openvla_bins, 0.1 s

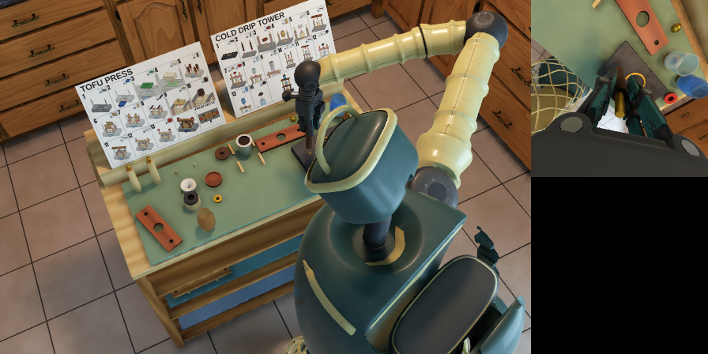R 141 -164 1815, 7 55 83, 55 -71 43, 20. Base. Camera 1627, -6 -55 -83

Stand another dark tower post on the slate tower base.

129 132 134 129 129 127 22 128 128 128
